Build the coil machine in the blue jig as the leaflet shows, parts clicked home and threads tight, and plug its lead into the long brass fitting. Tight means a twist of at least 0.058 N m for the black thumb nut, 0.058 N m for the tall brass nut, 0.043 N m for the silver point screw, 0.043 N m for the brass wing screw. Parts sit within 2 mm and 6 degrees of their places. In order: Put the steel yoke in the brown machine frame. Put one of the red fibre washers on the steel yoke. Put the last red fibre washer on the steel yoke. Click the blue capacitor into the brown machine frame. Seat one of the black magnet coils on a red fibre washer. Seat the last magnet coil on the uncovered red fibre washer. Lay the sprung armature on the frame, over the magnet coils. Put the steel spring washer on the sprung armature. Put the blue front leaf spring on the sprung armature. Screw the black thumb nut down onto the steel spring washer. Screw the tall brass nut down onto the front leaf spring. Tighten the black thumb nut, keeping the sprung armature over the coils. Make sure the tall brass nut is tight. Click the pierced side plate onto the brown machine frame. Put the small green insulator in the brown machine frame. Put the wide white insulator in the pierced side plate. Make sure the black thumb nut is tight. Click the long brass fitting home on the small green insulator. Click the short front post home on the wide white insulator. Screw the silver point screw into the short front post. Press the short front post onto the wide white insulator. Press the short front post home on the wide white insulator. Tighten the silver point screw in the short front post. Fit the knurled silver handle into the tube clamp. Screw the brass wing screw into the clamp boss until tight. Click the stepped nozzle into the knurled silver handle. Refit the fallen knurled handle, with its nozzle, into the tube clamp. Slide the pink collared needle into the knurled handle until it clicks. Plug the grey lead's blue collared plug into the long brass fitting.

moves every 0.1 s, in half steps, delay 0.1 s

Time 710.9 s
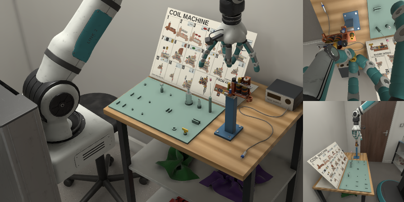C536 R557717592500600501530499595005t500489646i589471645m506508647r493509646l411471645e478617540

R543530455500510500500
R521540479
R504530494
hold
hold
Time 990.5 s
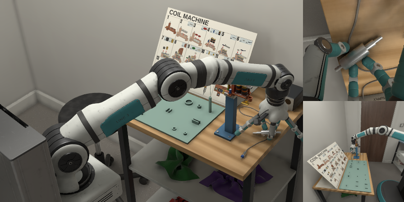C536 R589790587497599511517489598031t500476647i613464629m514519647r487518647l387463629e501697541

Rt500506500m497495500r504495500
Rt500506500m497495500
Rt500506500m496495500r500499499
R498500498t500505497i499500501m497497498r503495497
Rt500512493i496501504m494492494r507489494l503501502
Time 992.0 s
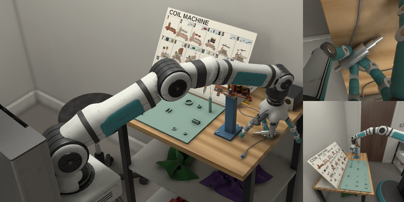C536 R589790587497599511517490598017t500482647i598468641m509513646r492513647l403468641e501697541

R498486500
R500484498
R500482498i498501501
R498480498
R498480498
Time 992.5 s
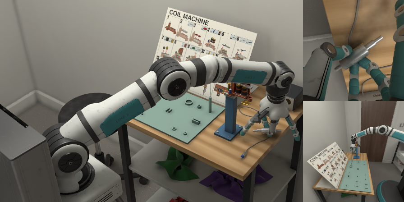C536 R589786587497599511517489598017t500482647i593470643m509513646r492513647l407469644e501695541

R498484498i498501501
hold
hold
hold
R500492494
R499488486
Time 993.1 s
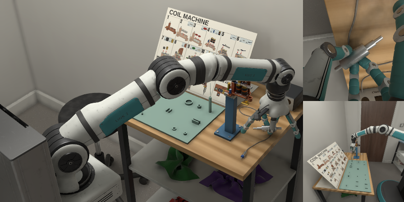C536 R589784587497599511517489598017t500482647i592470644m509513646r492513647l407469644e500694540

R490486473502500502500
R479486461502500504500
R462486446504500506500
R448490435506500506500
R439492426506500508500
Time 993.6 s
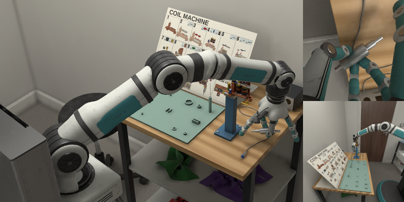C536 R583782577494599514518487598017t500482647i592470644m509513646r492513647l407469644e496682533

R433492426507500510500
R428488432
R422484441
R423480453498496496500
R432476464495492486500
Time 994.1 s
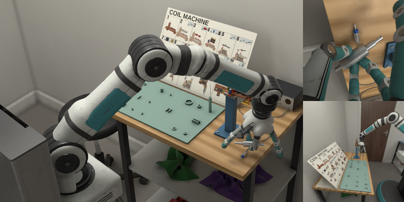C536 R564779560490598518518484597016t500482647i592470644m509513646r492513647l407469644e484664524

R451470483490484469500
R470468500487476453500
R483470511489470447500
R489476513493468446500
R493478512497468446500
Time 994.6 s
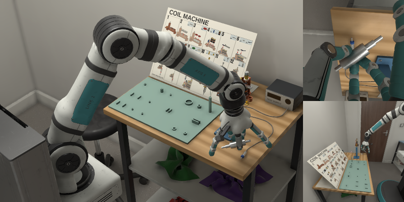C536 R556772558524597511494490599016t500482647i592470644m509513646r492513647l407469644e463649522

R495480512501468448500
R497484512501474460500
R499490510502480474500
R502494506503486480500
R502494502505486480500
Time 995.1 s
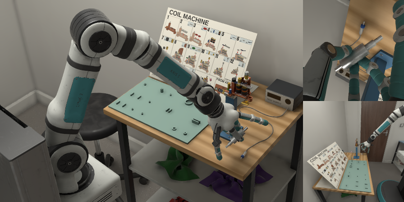C536 R556768562553582521468497595016t500482647i592470644m509513646r492513647l407469644e456645520

R500494506505484480500
R503492510510478471500
R507490514516468463500
R507490518523462458500
R509490519529462458500
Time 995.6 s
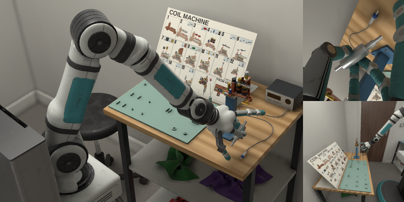C536 R558766565566563540448500585016t500482647i592470644m509513646r493513647l407469644e459647519

R513492521535462460500
R518492523538462464500
R520492525538462468500
R520494527538464471500
R522494531527476482500
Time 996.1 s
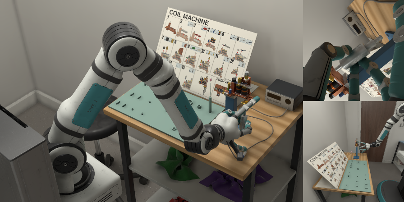C536 R561763572562526574424499565016t500482647i592470644m509513646r493513647l407469644e477656517

R526492534
R520490531
R513494519
R506496508
hold
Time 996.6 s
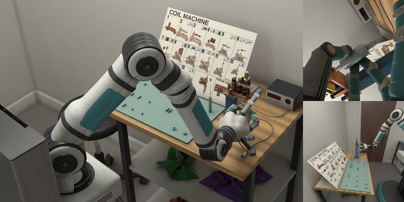C536 R567762581555512582417498556016t500482647i592470644m509513646r493513647l407469644e485664520

hold
R498494500502500500500
R498492502t500519489i499500500m491488492r507484491
R500490502502500500500
R500490500502500500500
R498492500502500500500i498500501r508485490
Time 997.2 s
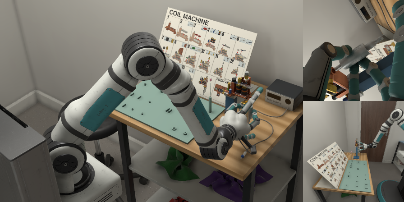C536 R567760581555512582417497556016t500482647i591471645m508513646r492513647l407469644e485663520

hold
hold
hold
R498498498
R498496498
R498494498
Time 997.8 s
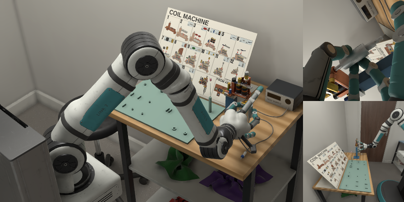C536 R567760581555511583417497556016t500482647i589471645m508513646r492513647l407469644e485663520

R498494498
R498494498m493487493r508485491
R498494498
R498492498
hold
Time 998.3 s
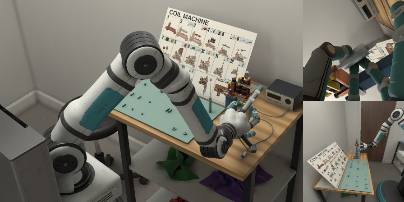C536 R567759581555511583417497556016t500482648i589471645m508513647r492513647l407469644e484662519

R498494500
hold
hold
hold
R500496498t500526482i502500499m489481486r512479485l499500499
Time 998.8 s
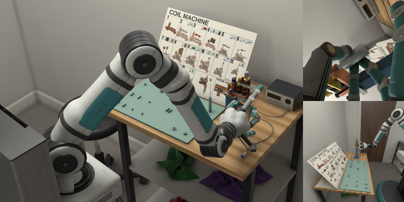C536 R567758581555511583417497556016t500482648i589471645m508513647r492513647l407469644e484662519

Rt500531478i501500499m486478482r515476481
R500494498t500531477m486477482r515475481l500500499
R498494498l502501501
R498494498l504501502
R498494498
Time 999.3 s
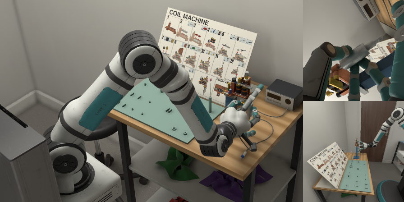C536 R567757581555511583417497556015t500483647i590471645m508513646r493513647l407470644e483662519

R498494498
R498494498
hold
hold
hold
R498496500
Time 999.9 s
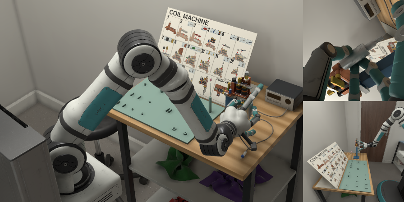C536 R567757581555511583417497556015t500483647i590471645m508513646r493513647l410470645e483661519

hold
R498494498i499500501m487477482r513475481l501501500
R498492498
hold
R498490498
